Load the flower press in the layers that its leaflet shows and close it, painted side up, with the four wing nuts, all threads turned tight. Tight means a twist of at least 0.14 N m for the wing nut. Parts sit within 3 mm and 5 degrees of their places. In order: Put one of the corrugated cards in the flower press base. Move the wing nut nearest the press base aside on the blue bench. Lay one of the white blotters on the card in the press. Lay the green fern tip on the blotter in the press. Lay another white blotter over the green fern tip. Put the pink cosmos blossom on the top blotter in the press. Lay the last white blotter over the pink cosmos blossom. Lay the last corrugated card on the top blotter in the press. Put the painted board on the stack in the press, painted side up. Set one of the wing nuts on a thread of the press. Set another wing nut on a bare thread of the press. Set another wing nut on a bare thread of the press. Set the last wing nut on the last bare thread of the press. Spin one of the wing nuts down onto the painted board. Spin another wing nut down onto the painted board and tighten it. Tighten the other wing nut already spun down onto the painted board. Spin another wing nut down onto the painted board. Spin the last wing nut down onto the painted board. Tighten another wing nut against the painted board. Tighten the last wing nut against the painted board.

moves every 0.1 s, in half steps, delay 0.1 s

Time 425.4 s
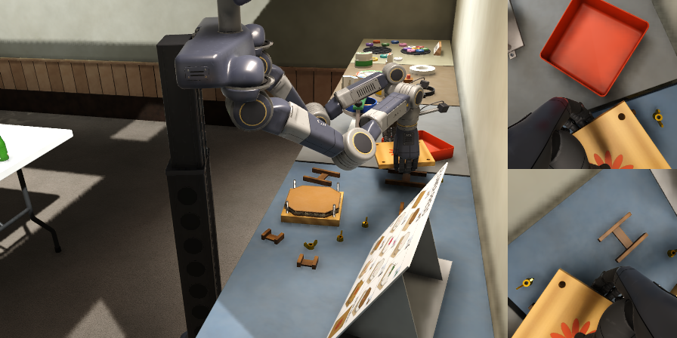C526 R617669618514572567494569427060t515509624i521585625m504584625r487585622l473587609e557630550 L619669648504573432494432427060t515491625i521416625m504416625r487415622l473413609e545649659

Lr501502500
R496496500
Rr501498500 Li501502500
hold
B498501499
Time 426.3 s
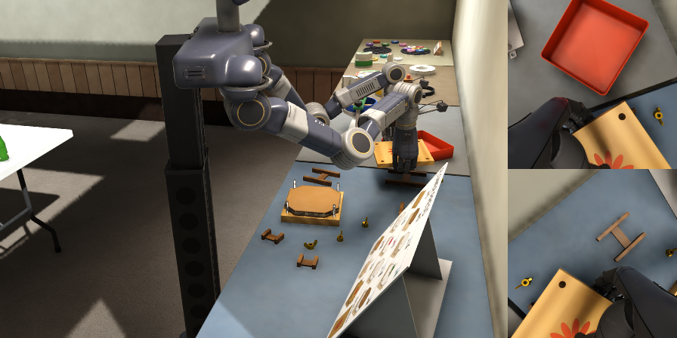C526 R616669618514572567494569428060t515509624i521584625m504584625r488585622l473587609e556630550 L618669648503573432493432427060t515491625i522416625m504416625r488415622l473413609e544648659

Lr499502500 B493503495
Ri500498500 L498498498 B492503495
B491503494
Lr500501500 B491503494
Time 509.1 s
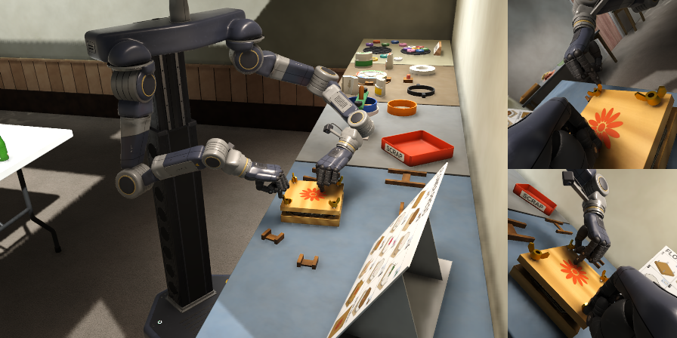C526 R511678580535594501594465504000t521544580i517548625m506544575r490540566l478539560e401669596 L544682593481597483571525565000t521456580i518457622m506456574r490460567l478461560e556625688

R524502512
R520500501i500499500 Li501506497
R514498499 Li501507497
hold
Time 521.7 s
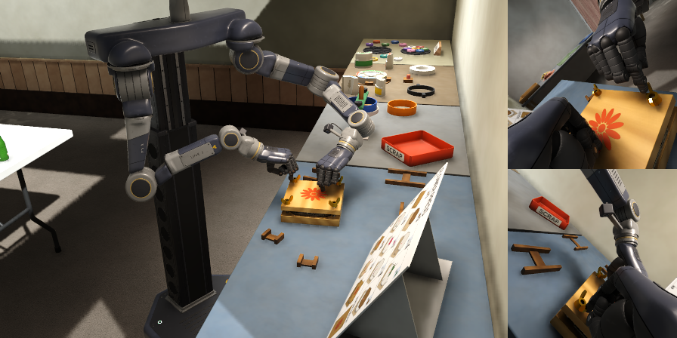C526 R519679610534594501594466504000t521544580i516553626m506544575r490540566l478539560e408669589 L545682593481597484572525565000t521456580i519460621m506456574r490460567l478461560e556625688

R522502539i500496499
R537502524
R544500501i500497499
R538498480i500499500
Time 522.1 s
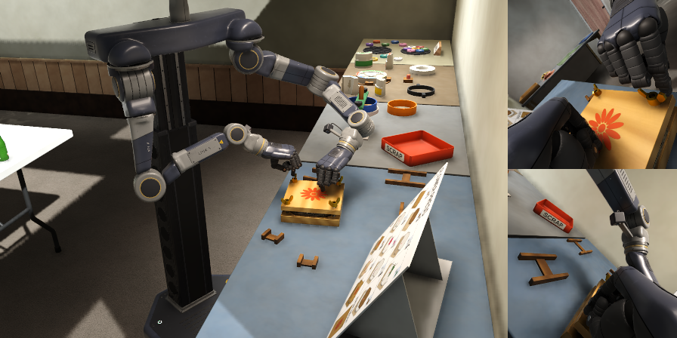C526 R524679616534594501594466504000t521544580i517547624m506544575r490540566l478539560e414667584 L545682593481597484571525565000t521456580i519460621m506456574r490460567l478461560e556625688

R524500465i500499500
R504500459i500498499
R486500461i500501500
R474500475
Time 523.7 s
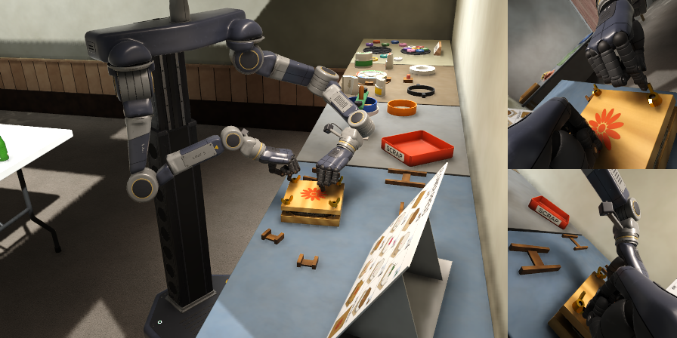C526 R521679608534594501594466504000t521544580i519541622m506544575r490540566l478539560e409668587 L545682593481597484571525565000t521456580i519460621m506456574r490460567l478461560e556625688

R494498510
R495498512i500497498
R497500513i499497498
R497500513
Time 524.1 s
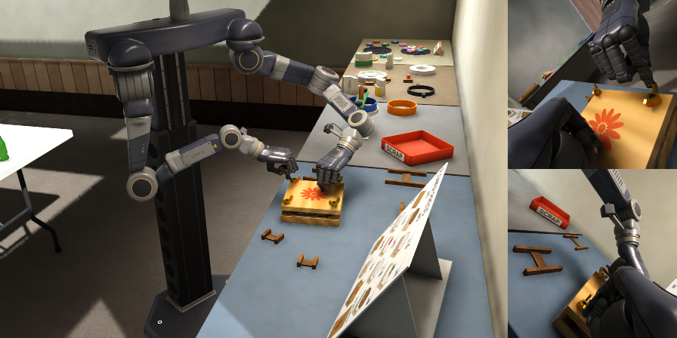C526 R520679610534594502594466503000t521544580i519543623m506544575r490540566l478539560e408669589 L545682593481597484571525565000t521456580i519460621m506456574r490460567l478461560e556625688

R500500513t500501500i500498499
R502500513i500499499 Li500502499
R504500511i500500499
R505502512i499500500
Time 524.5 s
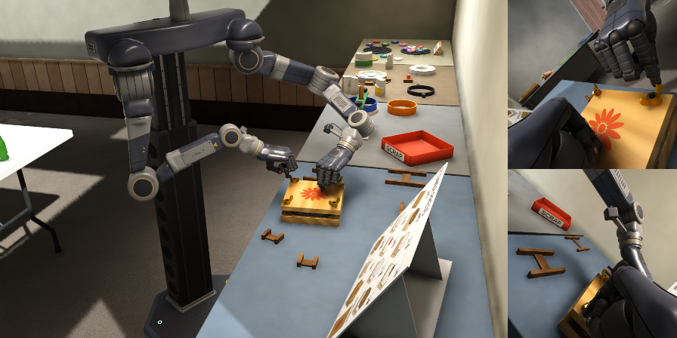C526 R520679613534594502594466503000t521543581i518543623m506544575r490540566l478539560e409669590 L545682593481597484571525565000t521456580i519460621m506456574r490460567l478461560e556625688

R507502511i499501500
R509500508i499501500
R509500508i499502500
R510500506i499503501
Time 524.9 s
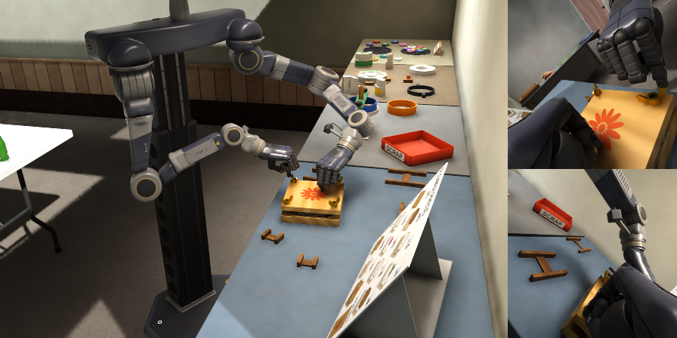C526 R521679615534594502594466503000t521543581i518543623m506544575r490540566l478539560e411668587 L545682593481597484571525565000t521456580i519460621m506456574r490460567l478461560e556625688

R512500505
R512500502i498504501
R512500502i498504501
R511500499i498507502
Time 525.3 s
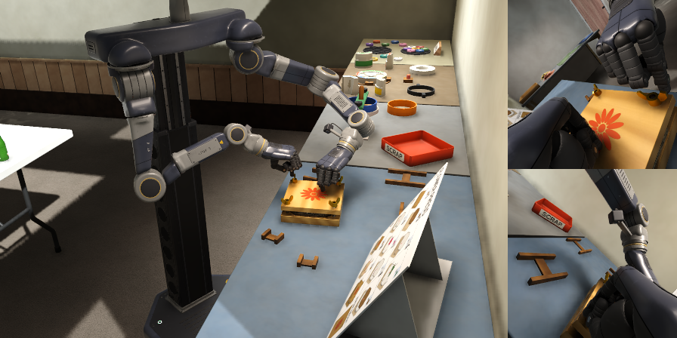C526 R524679615534594502594466503000t521543580i518544623m506544575r490540566l478539560e414667584 L545682593481597484571525565000t521456580i519460621m506456574r490460567l478461560e556625688

R511500499i497508502
R513500498i498506502
R512500495i498506502
R509500492i498506502
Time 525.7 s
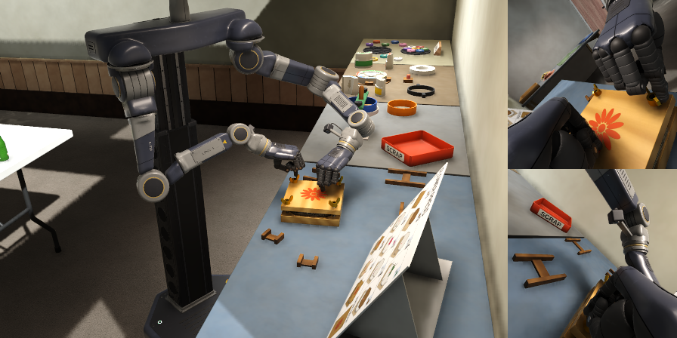C526 R526679615534594502594466503000t521544580i517547624m506544575r490540566l478539560e417667581 L545682593481597484571525565000t521456580i519460621m506456574r490460567l478461560e556625688

R508500491
R506500490
R503500490i498502500
R502500488i499501500
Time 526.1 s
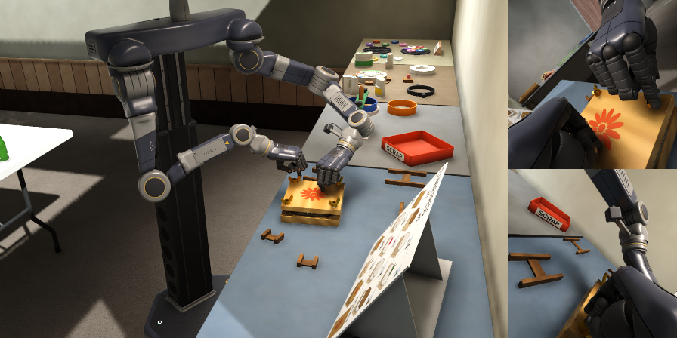C526 R528679613534594502594466503000t521544580i517550625m506544575r490540566l478539560e419666580 L545682593481597484571525565000t521456580i519459621m506456574r490460567l478461560e556625688

R502500488
R500500487
R500500500500500500500
R500500503
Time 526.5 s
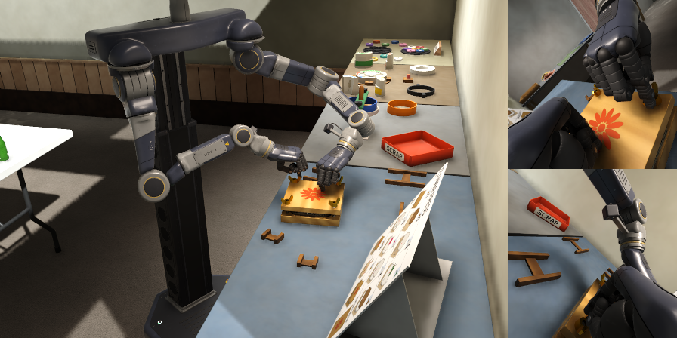C526 R528679612534594502594466504000t521544580i517549625m506544575r490540566l478539560e418666579 L545682593481597484571525565000t521456580i518459622m506456574r490460567l478461560e556625688

hold
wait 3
R500500500
R501500496
R502500491498500499500
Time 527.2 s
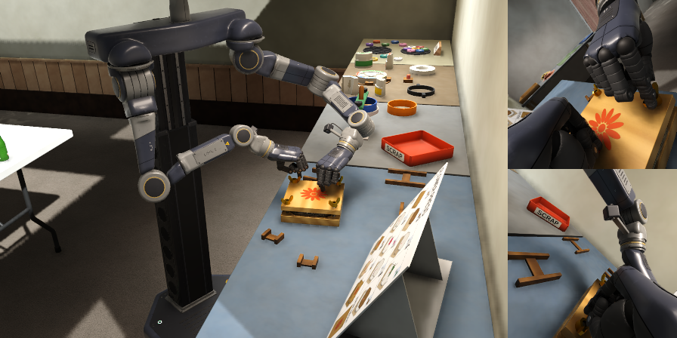C526 R528679612534594502594466504000t521544580i517549625m506544575r490540566l478539560e419666579 L545682593481597484571525565000t521456580i519459621m506456574r490460567l478461560e556625688

R502502488
R500502484
R499500502500500500500
hold
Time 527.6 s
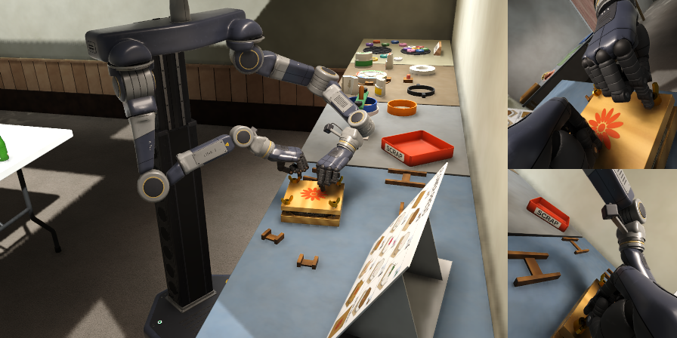C526 R528679611534594502594466504000t521544580i517548625m506544575r490540566l478539560e418666579 L545682593481597483571525565000t521456580i518459622m506456574r490460567l478461560e556625688

Li501504498
Ri499502501
hold
Ri499501500
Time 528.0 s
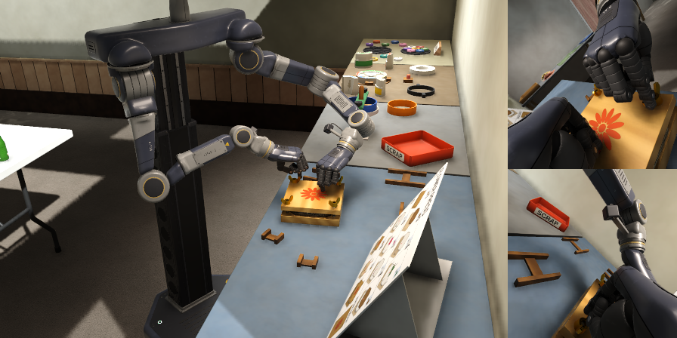C526 R528679612534594502594466504000t521544580i517549625m506544575r490540566l478539560e418666579 L545682593481597484571525565000t521456580i519459621m506456574r490460567l478461560e556625688

R500500497
R498500493i499501500
R498500490499500502500i499500500
R499500486499502502500i499503501
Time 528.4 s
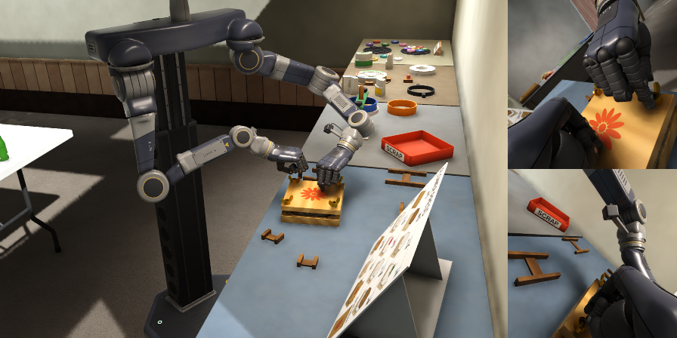C526 R528679611534594502594466504000t521544580i517550625m506544575r490540566l478539560e418666580 L545682593481597484571525565000t521456580i519459621m506456574r490460567l478461560e556625688

R500500500500500500500 L500522506
Ri499500500
Ri500498500
Li500504498
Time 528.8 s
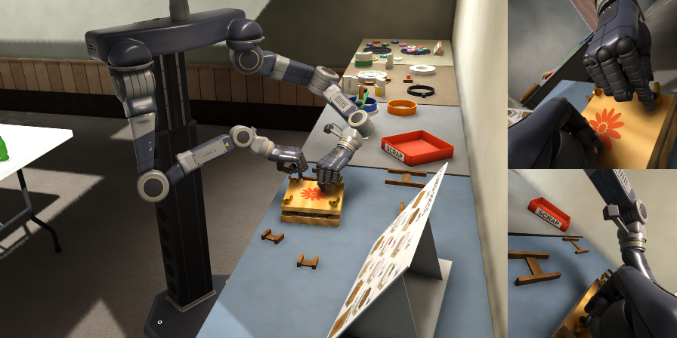C526 R528679611534594502594466505000t521544580i517552626m506544575r490540566l478539560e418666579 L545682593481597484571525565000t521456580i519460621m506456574r490460567l478461560e556625688

Ri500496499
Ri500496499
Ri500496499
R499500502i500496498
R500500506500502500500i500495498
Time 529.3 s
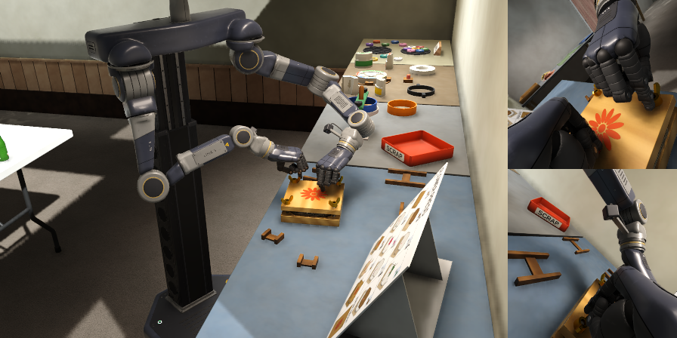C526 R528679611534594502594466505000t521544580i517550625m506544575r490540566l478539560e418666579 L545682593481597484571525565000t521456580i519460621m506456574r490460567l478461560e556625688

R501492508
R499482510i500496499
R499480507i500499500
Ri500502501
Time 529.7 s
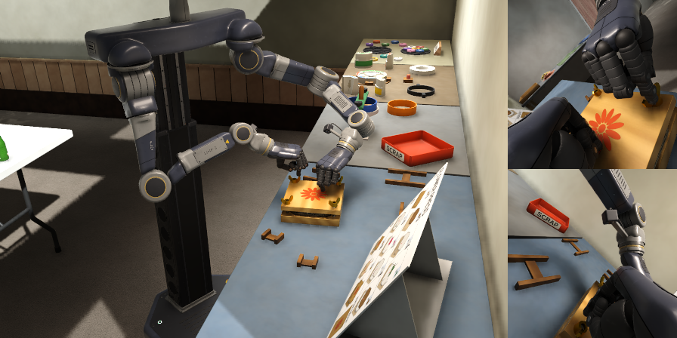C526 R528677613534594502594466504000t521544580i518545624m506544575r490540566l478539560e419665579 L544682593481597484571525565000t521456580i519460621m506456574r490460567l478461560e556625688

hold
Ri500502501 Li500502499
hold
R500490500
R500472500
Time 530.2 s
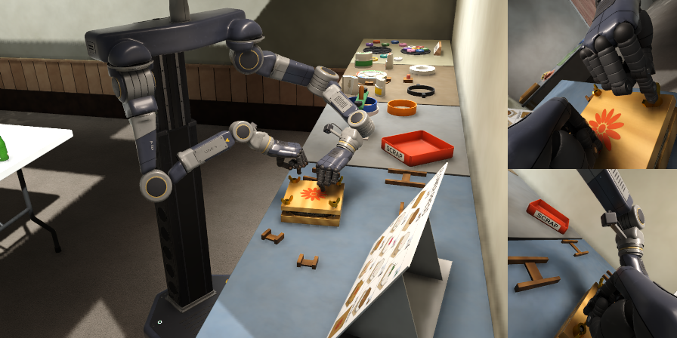C526 R528676613534594502594466504000t521544580i518547624m506544575r490540566l478539560e420665579 L544682593481597484571525565000t521456580i519460621m506456574r490460567l478461560e556625688

R500464500
R500468503
R502478501
hold
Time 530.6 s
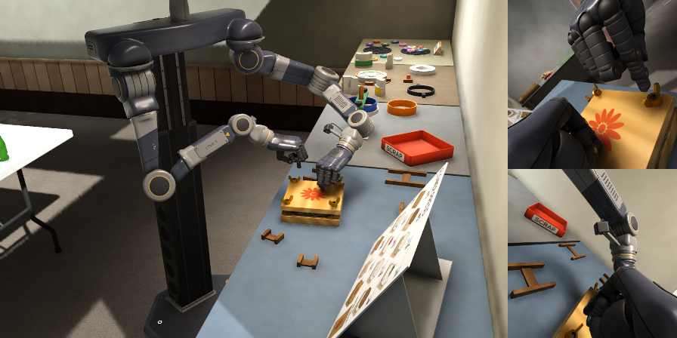C526 R528670613534594502594466504000t521544580i518547624m506544575r490540566l478539560e424664576 L545682593481597484571525565000t521456580i519460621m506456574r490460567l478461560e556625688

Li500502499
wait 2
Rt500500503i499505501 Li500501499
Rt499498517i498520504
Rt496481538i497538504
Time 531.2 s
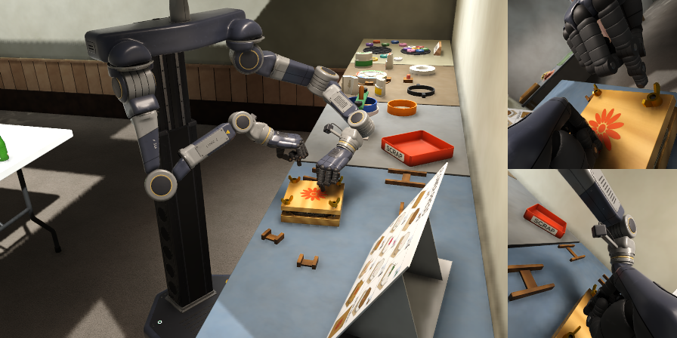C526 R528668613534594502594466504000t521544582i517548625m506544575r490540566l478539560e425663576 L545682593481597484571525565000t521456580i519460621m506456574r490460567l478461560e556625688

Rt495453540i498550500l501500500
Rt495449527i499544496 Li500503499
R499500502t498464508
Rt499483498
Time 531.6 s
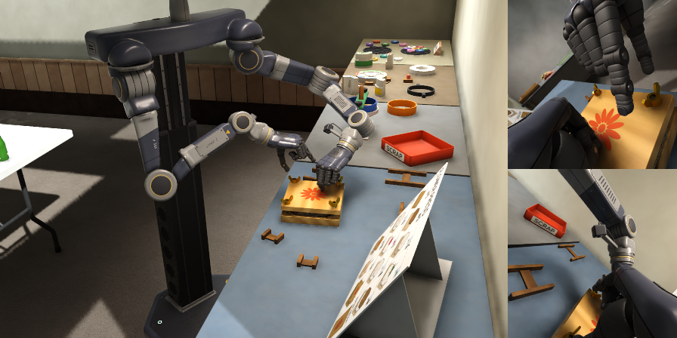C526 R528668613534594502594466504057t516499626i515598626m506544575r490540566l478539560e425663576 L545682593481597484571525565000t521456580i519460621m506456574r490460567l478461560e556625688

Rt499493498 Li501503499
hold
Rt500497499
Rt500504501i500498501 L501522508i500504498
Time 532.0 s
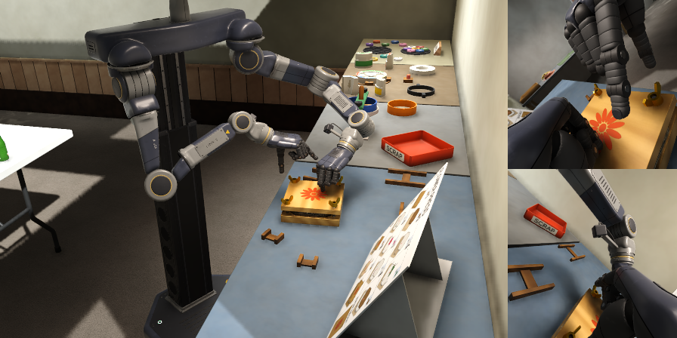C526 R528668613534594502594466504071t515488623i515604624m506544575r490540566l478539560e424663576 L545682593481597483571525566000t521456580i520460621m506456574r490460567l478461560e556625688

R499502502497498503500t500513501i500490501 Li499503498
R497504500498494506500t500516501i500488501 Li500504498
R496504499499492507500t500513500i500487500
R497504497499492507500t500511500i500489500
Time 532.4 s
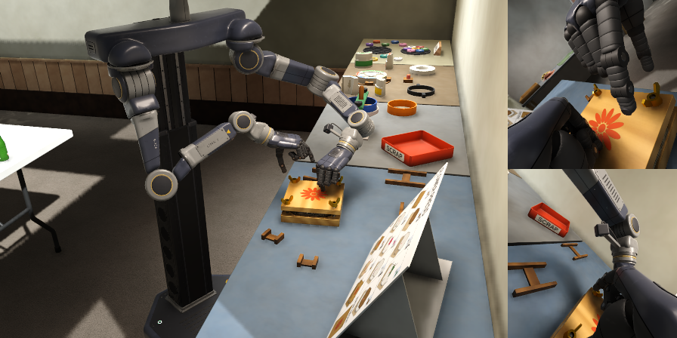C526 R527669613531595502595468507052t515502624i515593626m506544575r490540566l478539560e425663575 L545682593482597483571525566000t521456580i520460621m506456574r490460567l478461560e556625688

R497506500501492508500t500513500i500488500 Li499503499
R496506502499492510500t500515500i500488500
R496506502498492509500t500512500i500489500
R496506499498492509500t500509500i500488500 Li498499500
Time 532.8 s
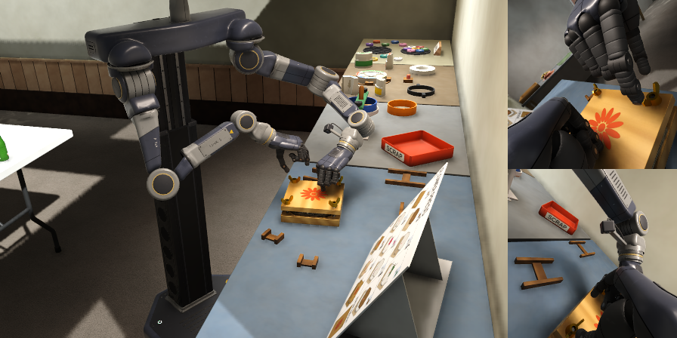C526 R526670613525597503596475513030t515517624i515579625m506544575r490540566l478539560e427661572 L545682593482597484571524565000t521457581i520461621m506456574r490460567l478461560e556625688

R494506498499490510500t500508500i500488500
R494508498498488512500t500508500i500494500 Li498498500
R494508498498488512500t500503500i500494500 Li498499500
R493508499497488513500t500504500 Li498498500
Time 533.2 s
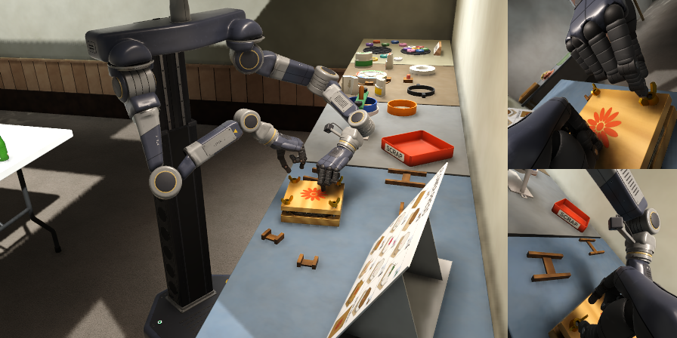C526 R525672613517598503596483521014t515526625i515568626m506544575r490540566l478539560e430659569 L545682594481597484572524565000t521458581i519460622m506456574r490460567l478461560e556625689

R493508499495488512500t500502499i500494499m500500499e517482480 Li497497500
R494510498497488510500t500501500i500499500e516482482 Li497496501
R494508498498490509500t500501500
R494504498498492509500 Li496495501
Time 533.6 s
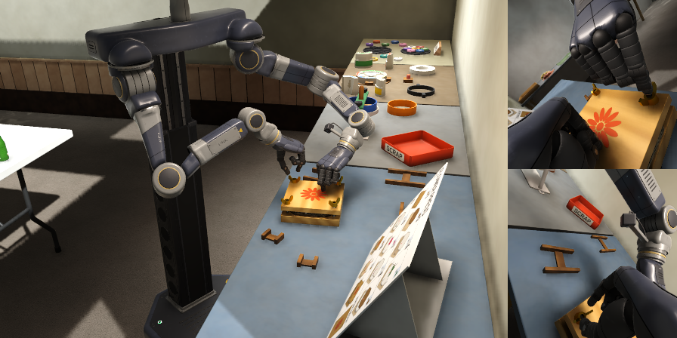C526 R523674613509600502595491529010t515528624i516564625m506544574r490540566l478539560e433655565 L545682594481597484572524565000t521458581i518460622m506456574r490460567l478461560e556625689

R494504498499494507500m500500501 Li496494501
R496504499498496506500 Li495494502
R497504500497496503500 Li495493502
R497502500499496504500
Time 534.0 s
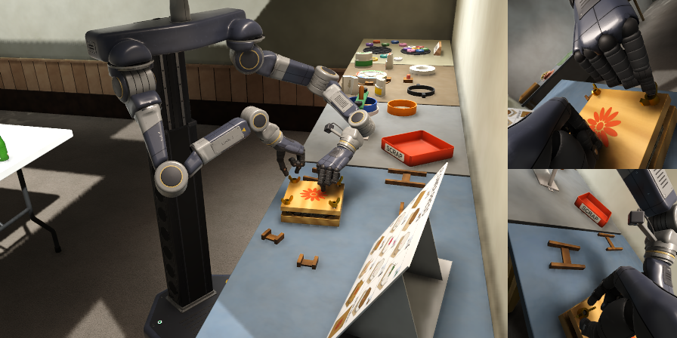C526 R522675613504600500594497534010t515529624i516565626m506544574r490540566l478539560e435653563 L545682594481597484572525565000t521458581i518458622m506456574r490460567l478461560e556625688

R497504497499496504500 Li494492502
R497504497499494504500 Li494492502
Li494491502
Li494490502
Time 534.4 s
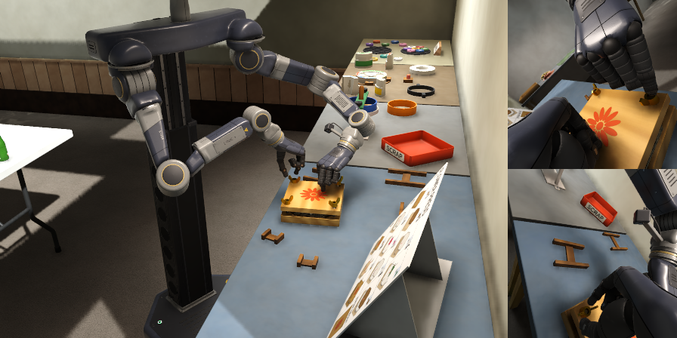C526 R522676613501600499593500537010t515529624i516565626m506544575r490540566l478539560e437652563 L545682594481597484572525565000t521457581i518458623m506456574r490460567l478461560e556625688

Li493490503
Li493489503
Li493488503
Li492487503
R497500497 Li491485503
L497520497
Li491485503
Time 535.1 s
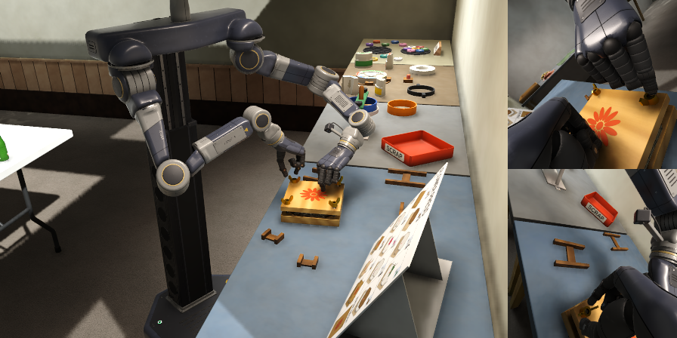C526 R522676613501600499593500537010t515529624i516565626m506544575r490540566l478539560e437652563 L545682594481597484572525565000t521457581i518456623m506456574r490460567l478461560e556625689

R498500496
Li491485503
hold
R501502498 Li491484503
R511512496500496500500 Li490482503
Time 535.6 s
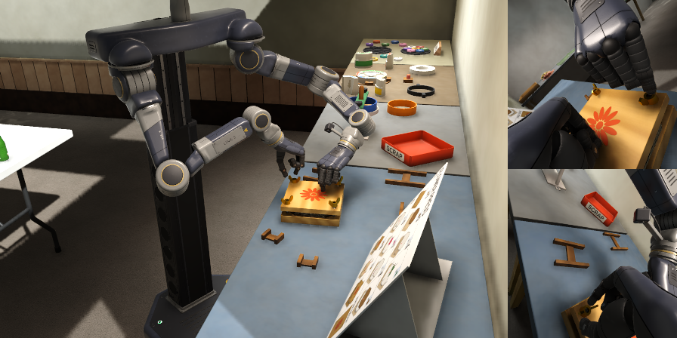C526 R522676612501600499593500537010t515529624i516565626m506544575r490540566l478539560e436652563 L545682594481597484572524565000t521456581i518455623m506456574r490460567l478461560e556625689

R518518494502494501500
R512522495 Li490483503
R503520497
Li490484502
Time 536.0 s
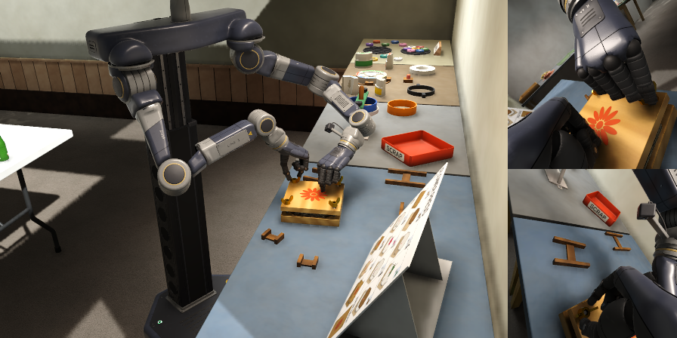C526 R525679612500600500592500540010t515529624i516565626m506544575r490540566l478539560e437652563 L546682594481597484572525565000t521456581i517453624m506456574r490460567l478461560e556625689

hold
Li491485502
hold
Rt500505500i500494500
